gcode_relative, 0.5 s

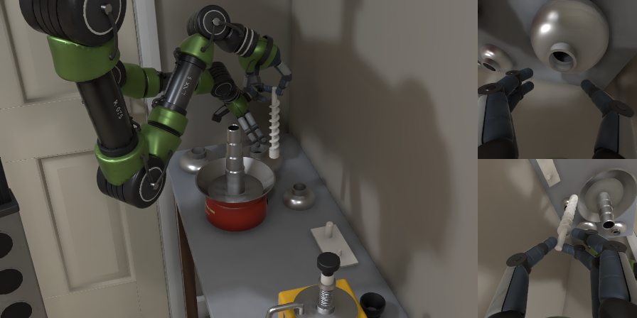R 538 -87 411, 42 8 -90, -74 60 -29, 12, tips 0 -8 145, 12 30 147, -12 12 143. L 677 211 92, 37 -38 -85, 42 88 -21, 74, tips 0 46 146, 12 -45 147, -12 -45 147. Camera -176 -1160 1101, 41 72 -56, 86 -51 -2

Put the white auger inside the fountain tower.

T1 G91 G1 X-35.1 Y81.0 Z39.9 A0.3 B0.2 C0.5 S0.3
T2 G91 G1 X0.0 Y0.4 Z-0.1 A0.0 B0.0 C0.0 S73.8
